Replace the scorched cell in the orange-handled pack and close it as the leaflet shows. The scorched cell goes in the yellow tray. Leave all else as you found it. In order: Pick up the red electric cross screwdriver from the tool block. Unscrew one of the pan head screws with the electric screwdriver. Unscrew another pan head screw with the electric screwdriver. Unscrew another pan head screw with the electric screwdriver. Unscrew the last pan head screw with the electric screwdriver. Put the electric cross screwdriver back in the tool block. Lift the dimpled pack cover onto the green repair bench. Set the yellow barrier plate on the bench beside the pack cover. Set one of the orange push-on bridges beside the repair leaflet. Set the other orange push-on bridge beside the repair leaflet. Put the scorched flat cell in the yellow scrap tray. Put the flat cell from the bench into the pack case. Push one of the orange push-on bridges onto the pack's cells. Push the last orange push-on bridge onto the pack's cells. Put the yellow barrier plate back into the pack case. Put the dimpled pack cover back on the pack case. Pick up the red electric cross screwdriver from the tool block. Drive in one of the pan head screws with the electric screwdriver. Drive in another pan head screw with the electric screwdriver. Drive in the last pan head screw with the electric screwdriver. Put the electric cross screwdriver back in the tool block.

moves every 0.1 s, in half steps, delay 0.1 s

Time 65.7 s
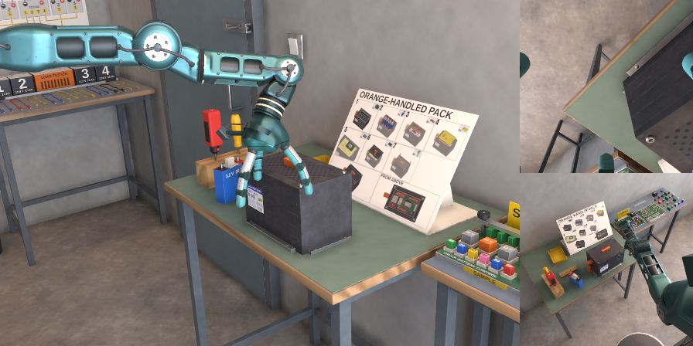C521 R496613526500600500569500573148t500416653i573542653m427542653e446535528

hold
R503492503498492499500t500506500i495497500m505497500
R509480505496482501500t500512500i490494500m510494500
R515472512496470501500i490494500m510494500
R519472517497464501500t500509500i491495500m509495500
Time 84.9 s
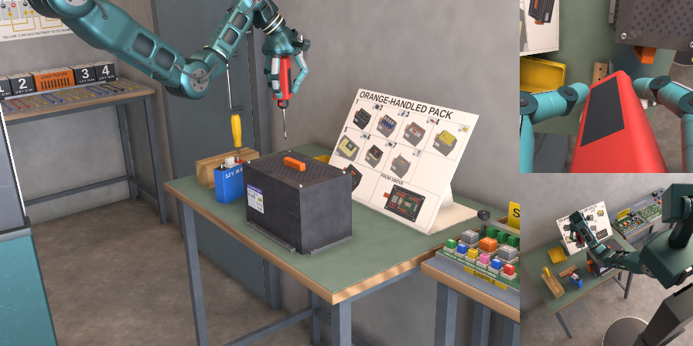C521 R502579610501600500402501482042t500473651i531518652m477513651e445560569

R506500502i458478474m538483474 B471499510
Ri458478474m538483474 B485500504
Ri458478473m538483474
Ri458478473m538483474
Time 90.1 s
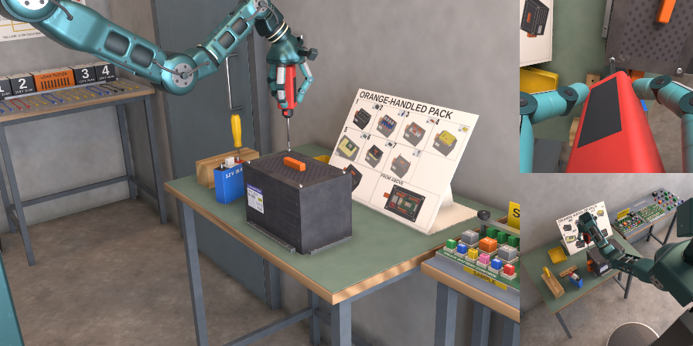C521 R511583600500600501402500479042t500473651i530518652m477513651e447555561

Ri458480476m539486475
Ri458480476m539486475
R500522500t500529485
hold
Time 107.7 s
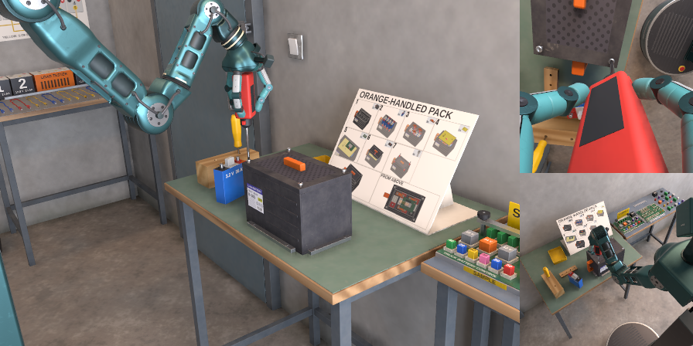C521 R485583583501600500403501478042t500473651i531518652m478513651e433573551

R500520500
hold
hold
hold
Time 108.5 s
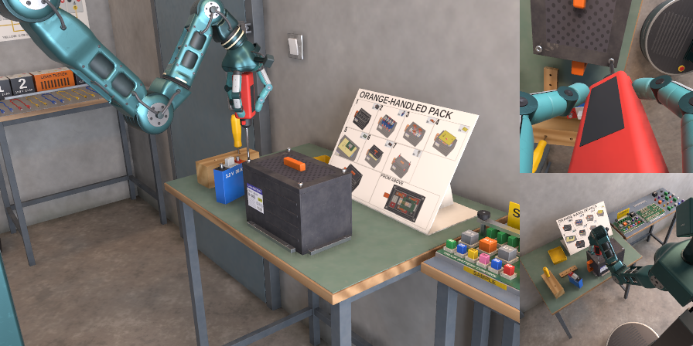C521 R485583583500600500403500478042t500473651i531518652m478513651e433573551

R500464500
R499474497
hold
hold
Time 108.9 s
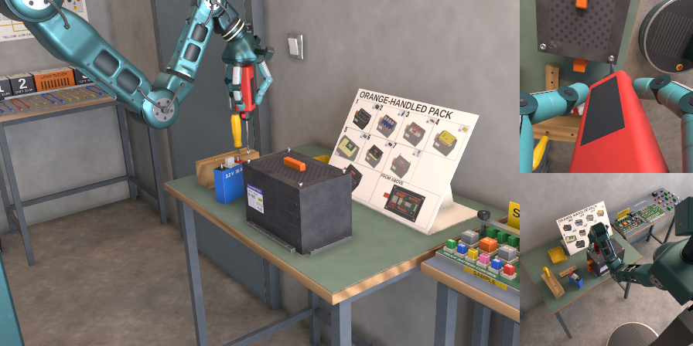C521 R485578583500600500403500478042t500473651i531518652m478513651e435571553

hold
R493496527500494500500
R485496556500488500500
R476500581500482500500
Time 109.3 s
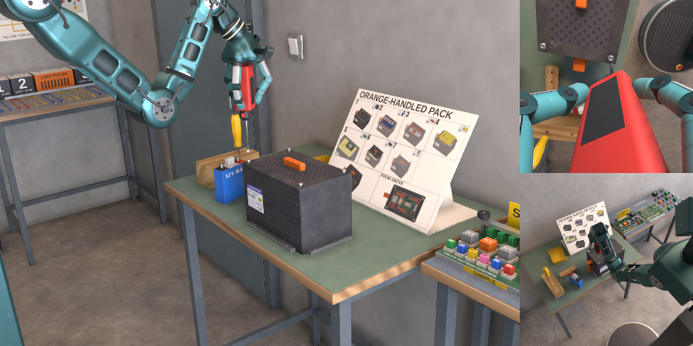C521 R484577587500600500403500475042t500473651i531518652m478513651e434570556

R472508588500480500500
R475510578500480500500
R482508557500486500500
R492504529500492500500
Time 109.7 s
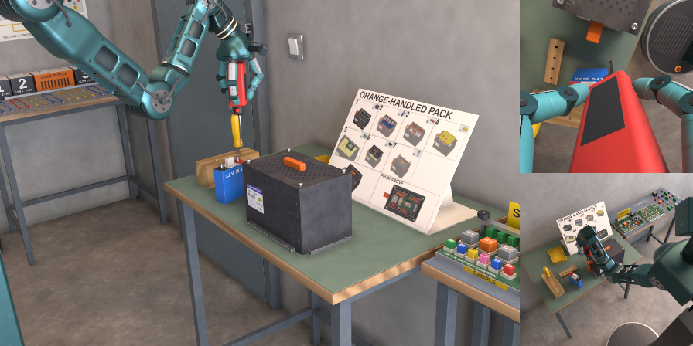C521 R479579603500600499407499462042t500473651i531518652m478513651e431568562

R497500508
hold
hold
hold
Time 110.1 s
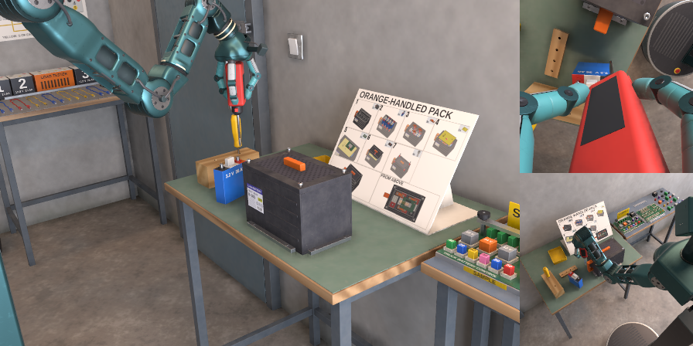C521 R479580605500600499408499460042t500473651i531518652m478513651e431567563

hold
B503500501
B512500503
B526500507
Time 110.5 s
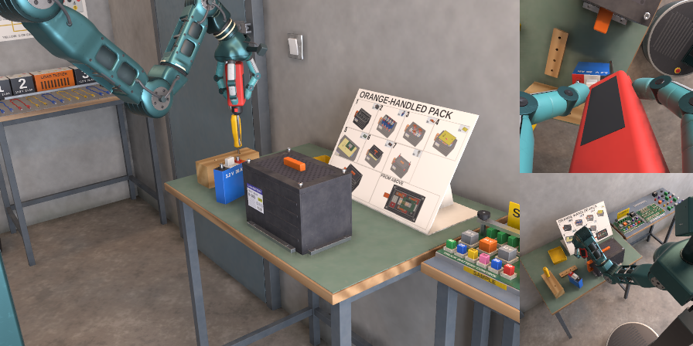C521 R479580606500600499408500460042t500473651i531518652m478513651e432568564

B540500510
B551500513
B560501515
B564501518
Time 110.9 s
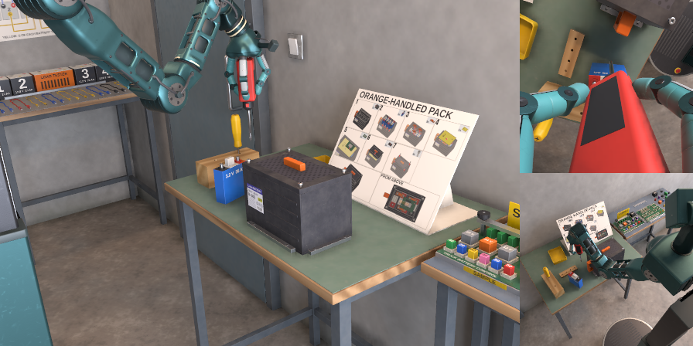C521 R488579615500600500409500458042t500473651i531518652m478513651e442568572

B566501518
B563501516
B557501515
B549501513
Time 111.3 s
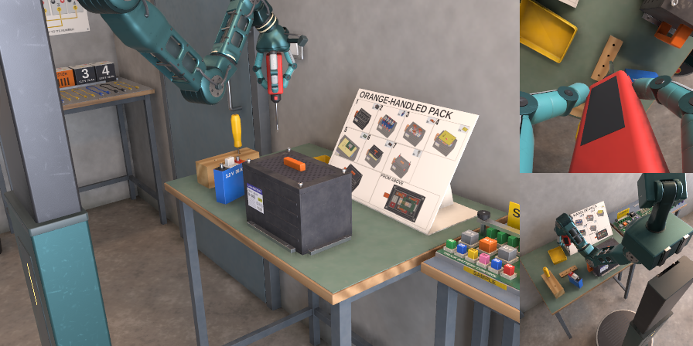C521 R506580635500600499412499453042t500473651i531518652m478513651e462568589

B539500510
B525500506
B511500503
hold
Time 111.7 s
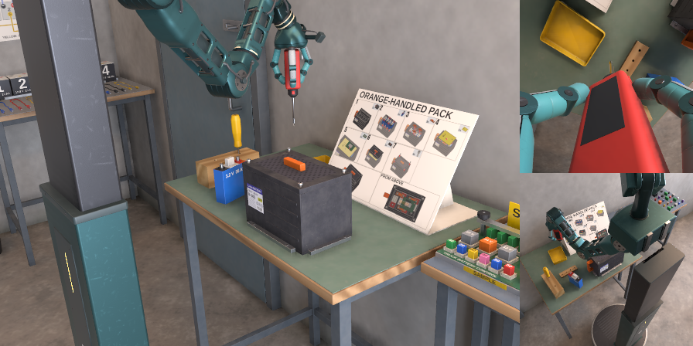C521 R518581648499600499413499451042t500473651i531518652m478513651e474567600

hold
hold
hold
R505502504500500500500
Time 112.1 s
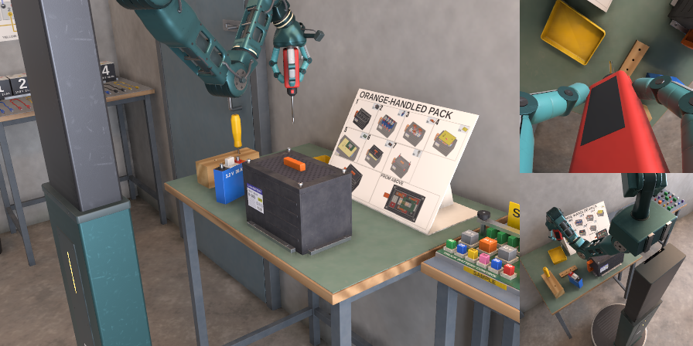C521 R516579647500600500413500450042t500473651i531518652m478513651e474568600

R503500503
hold
hold
hold
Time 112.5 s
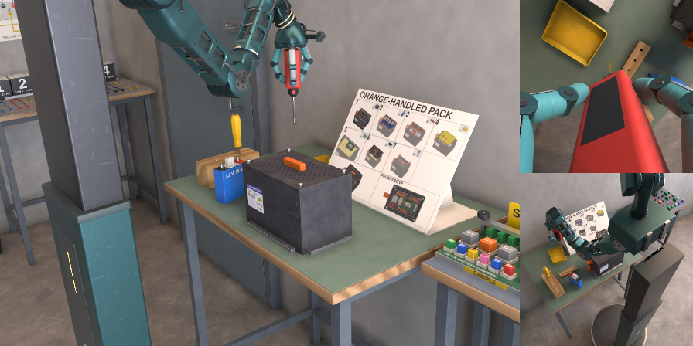C521 R517580648500600500413500450042t500473651i531518652m478513651e474568600

hold
R473508505500492500500
R441516511500484500500
R413524514500476500500
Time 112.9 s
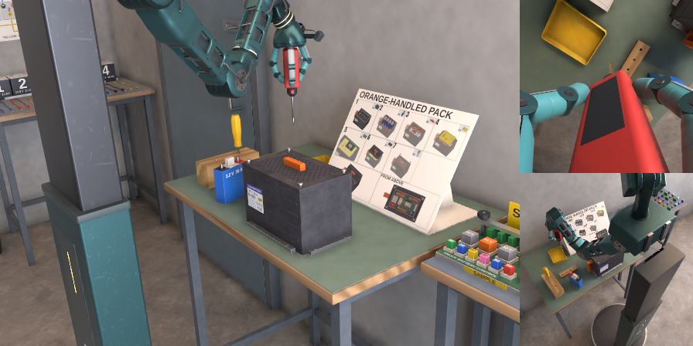C521 R513581648500600500415500447042t500473651i531518652m478513651e470570599

R401524517500472500500
R397528517498470499500
R399528518500472500500
R399530518499472502500
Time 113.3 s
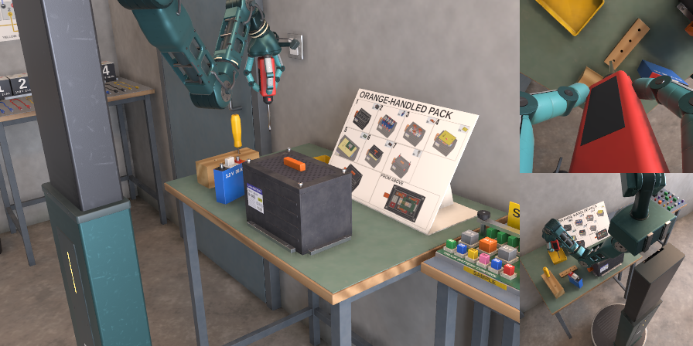C521 R493587652501600499427500432042t500473651i531518652m478513651e459576597

R399528518499470502500
R399528518499470502500
R399528518500472500500
R399534518500472500500
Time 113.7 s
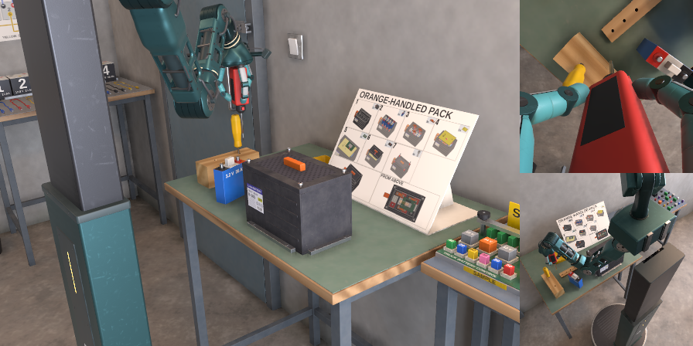C521 R472593656500600499443500418042t500473651i531518652m478513651e449580594

R407540517499474502500
R435544511499482502500
R465544505499490502500
R485528501
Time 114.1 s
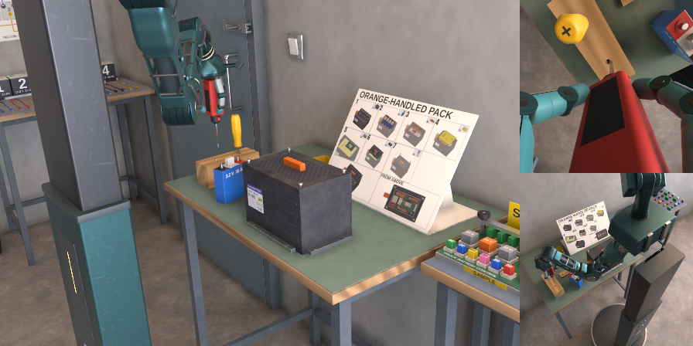C521 R457601659501600499456499410042t500473651i531518652m478513651e443582591

R496510499502498501500
hold
hold
R502510501
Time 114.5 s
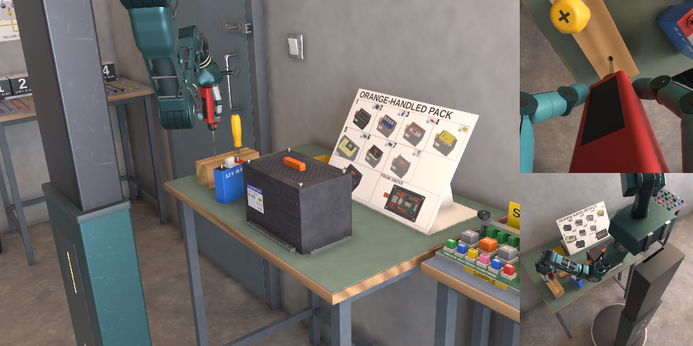C521 R455605659500600500458500409042t500473651i531518652m478513651e443583589

R504524501
R502538501
R500544500
R500554500
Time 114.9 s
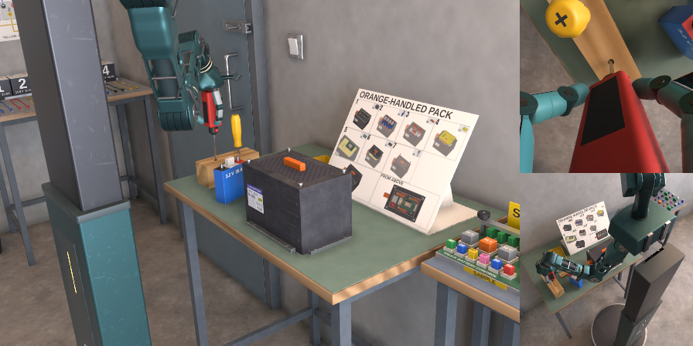C521 R455609660500600499458499409042t500473651i531518652m478513651e443584587

R501558498
R501550498
R500534500
R500516500
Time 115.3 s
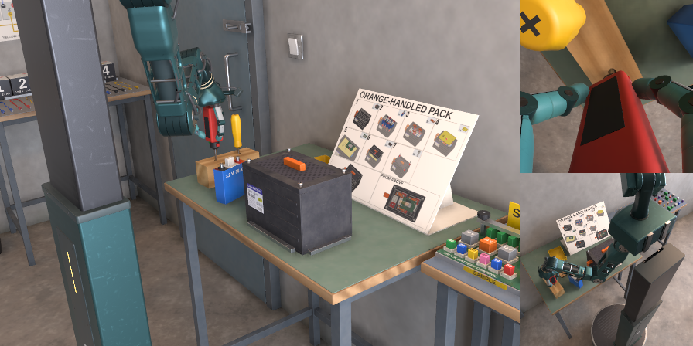C521 R455622660500600499458499409042t500473651i531518652m478513651e442586582

hold
R501498498
hold
Rt500509495i477487490m519489489
R500498500t500480500i514508500m489507500
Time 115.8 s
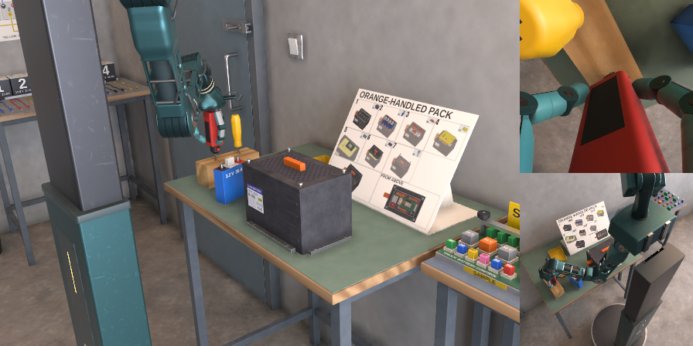C521 R455623659500600500458500409042t500473651i531518652m478513651e442586581

Ri515508500m490506499
Rt500479500i515509500m489506499
R500502500t500488500m486508500
Rt500498501i499500500m489506501
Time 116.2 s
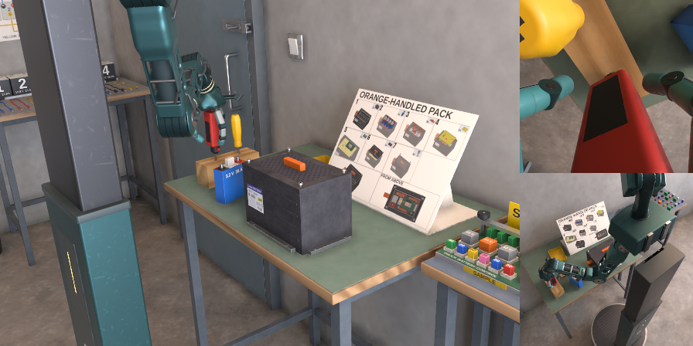C521 R455623660500600500458500409070t500454651i543525652m469518650e442586581

Rt500502501i496498500m493504502
Rt500504501i495497500m498501502
hold
Ri498499500
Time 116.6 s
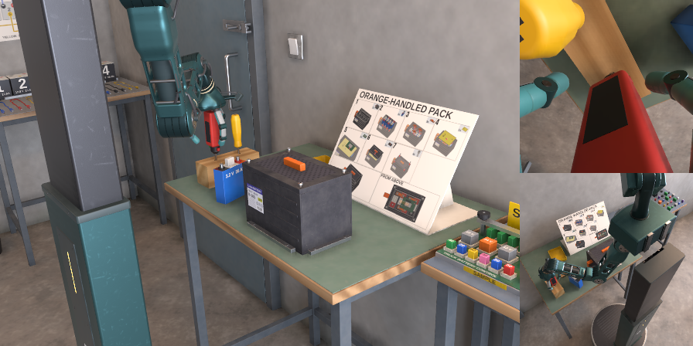C521 R455623660500600500458500409079t500453652i542524652m459524652e442586581

Rt500501500
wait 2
R500474500t500502500i497498500m503498500
R500444500t500506500i491495499m509495499
R500416500t500502500i497498500m503498500
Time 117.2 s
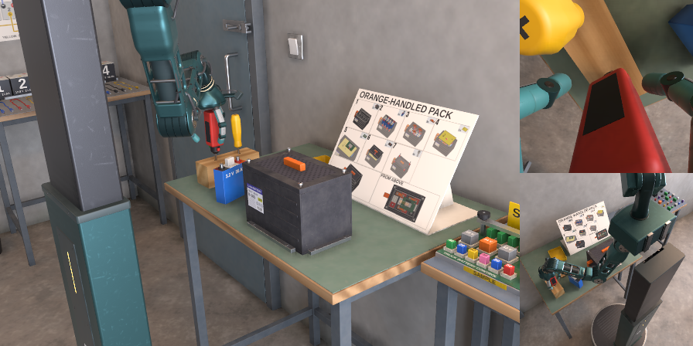C521 R455620660500600500458500409074t500455652i539523652m461523652e442586582

R501402498t500499500i501501500m498501500
R505394498500502500500
R513398492498506499500
R543424475498518499500
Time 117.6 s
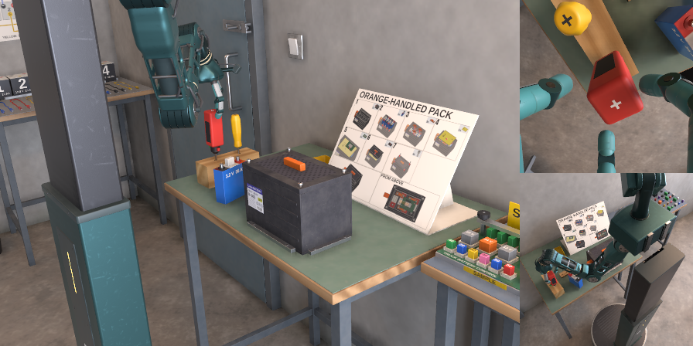C521 R456600659500600500457501410072t500455652i538522652m461522652e443583589

R575452456497530501500
R594476444499536502500
R597488440500538500500
R596498436498540499500
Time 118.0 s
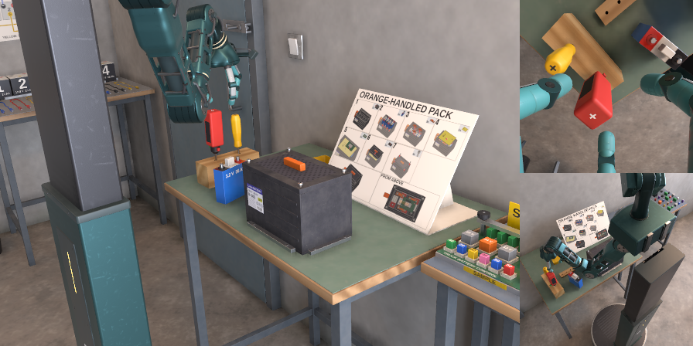C521 R471590650500600500439500421073t500455652i539522652m461523652e448581592

R594504435498540499500
R591510434498540499500
R589514433499538497500
R586518430499538497500
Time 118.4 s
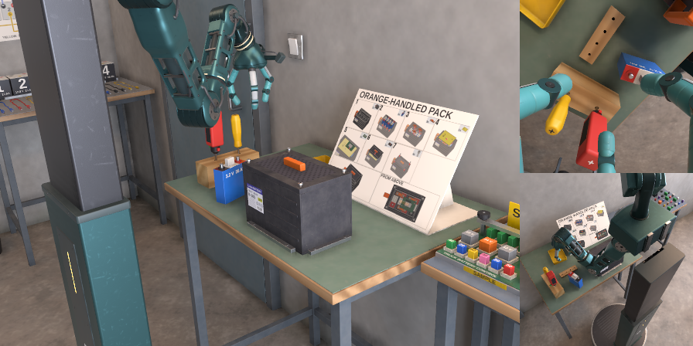C521 R490592636499600500419499441073t500455652i539522652m461523652e456582587

R585522426501538498500
R581526424500538500500
R579530424500536500500
R574532422499536497500
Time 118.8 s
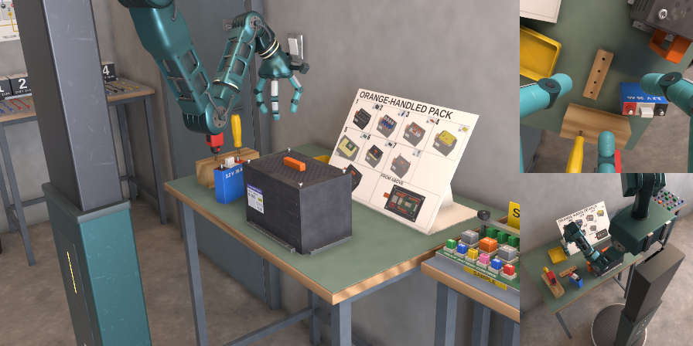C521 R507596621499600500406499465073t500455652i539522652m461523652e461584579

R569532418499536497500
R561528415498538499500
R551524414500540500500
R536516413499540497500
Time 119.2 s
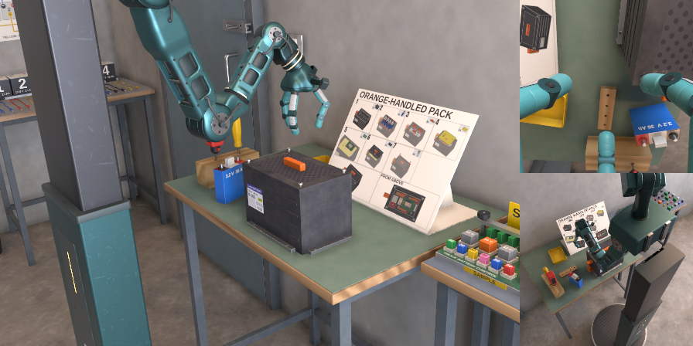C521 R521603604499600500400499491073t500455652i539522652m461523652e463586571

R521508414499540497500
R500496415498540499500
R481488415500538500500
R462484415500538500500
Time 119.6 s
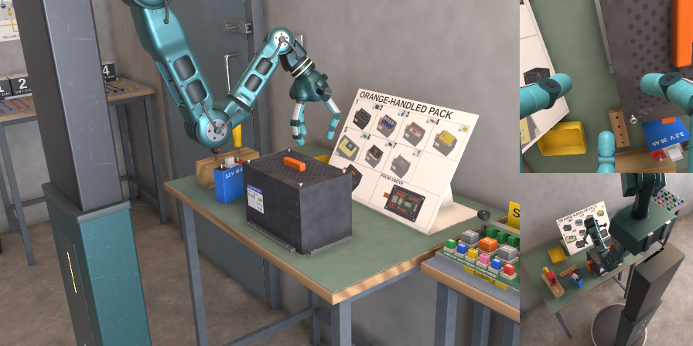C521 R523603584500600501403500523073t500455652i539522652m461523652e462588563

R454484418498538499500
R458498432497532501500
R470512452497522501500
R485514476
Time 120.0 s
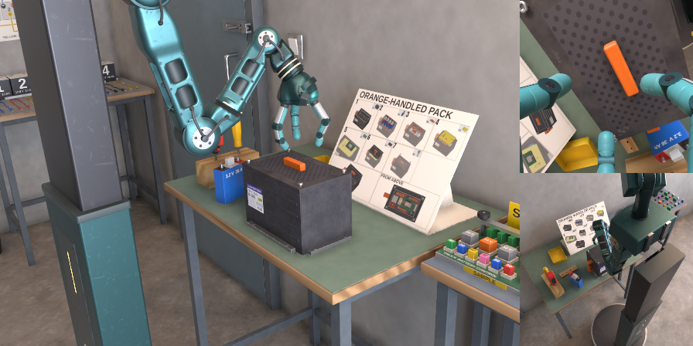C521 R515602571500600501410500543073t500455652i539522652m461523652e457590559

R496506494500504500500
hold
R500500500
R500504500t500502500i498499500m502499500
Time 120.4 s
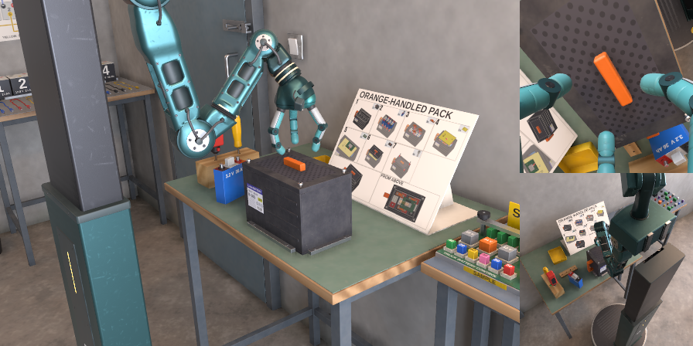C521 R514603569500600501411500546073t500455652i539522652m461523652e454590557

R500524500497500501500t500508500i493496500m507496500
R499548502497498501500t500511500i490494500m510494500
R499552502t500511500i490494500m510494500
R500542500t500504500i497498500m503498500
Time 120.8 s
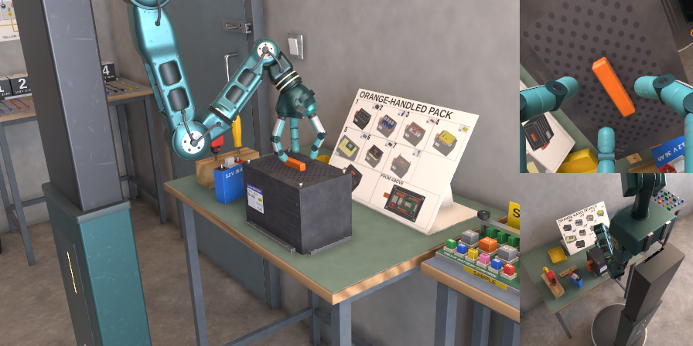C521 R514611569499600499411500545054t500465652i530518652m469518652e449591555

R500524500t500508498i489494497m511494497
Rt500501500i499499500m501499500
Rt500503501i497498501m503498501
Rt500508498i491495497m509495497
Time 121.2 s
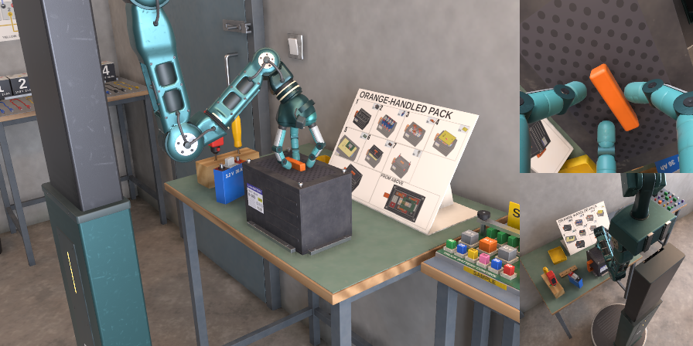C521 R514614569500600500411500545043t500470652i525515652m474515651e448591555

Rt500521492i474485487m525486488
Rt500532483i462478473m537478474
Rt500524487i467481476m529483479
Rt500516492i466480475m524486482
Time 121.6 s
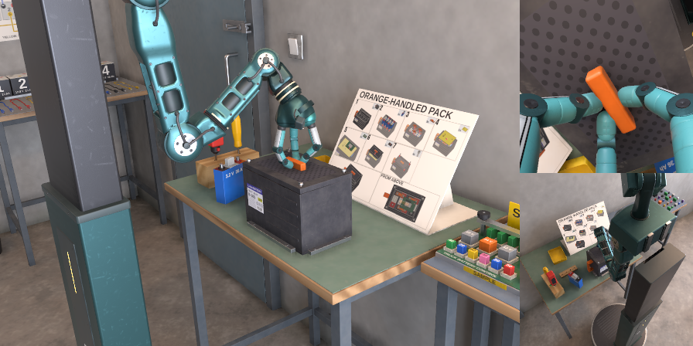C521 R514614569500600499411500545011t500491644i519511649m491505645e447592554

R502496501t500508497i467481477m520489487
R502488501t500510496i464480474m522488484
R502480501t500510495i462479471m522489483
R500474500t500510494m522489482
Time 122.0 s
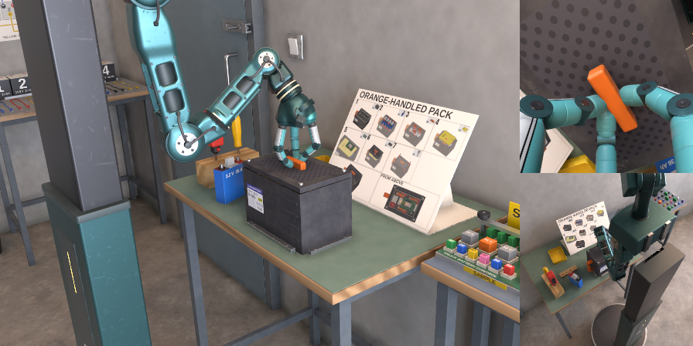C521 R514612569500600500411500545009t500492645i519511650m493504646e448591555

R500472500i462479470m522489482
R500480500t500512492i465480474
R498490499
hold
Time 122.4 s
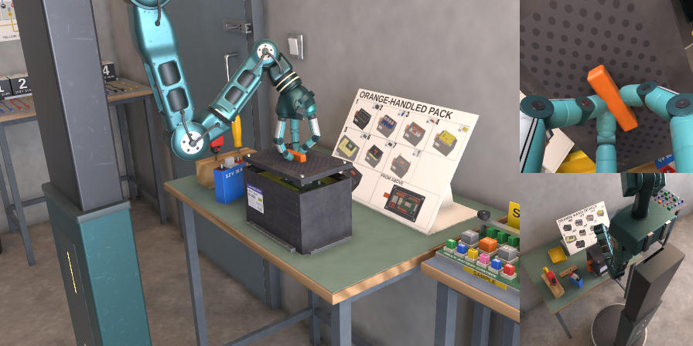C521 R514609569500600500411500545009t500493645i520511651m493504646e450591556

hold
R507476486500506500500
R516458467500512500500
R530464436502524501500
